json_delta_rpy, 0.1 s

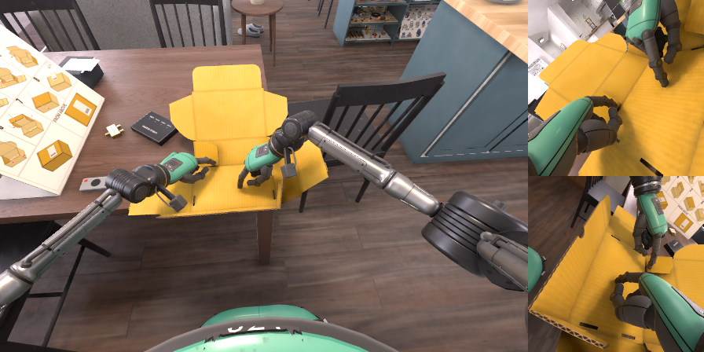R 476 -32 770, -3 -14 -99, 19 97 -14, 0, tips 33 78 95, 29 111 121, 6 40 64, -10 38 58, -22 37 55. L 508 154 759, 23 -11 -97, -81 53 -25, 0, tips 33 -78 95, 29 -110 121, 5 -40 64, -10 -38 58, -22 -38 54. Base. Head -4 50. Camera 112 -6 1322, 57 -5 -82, -7 -100 1

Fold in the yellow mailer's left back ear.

{"left": {"position": {"x": -1.2, "y": 8.8, "z": 10.0}, "rotation": {"roll": -0.7, "pitch": -1.0, "yaw": -3.2}}}
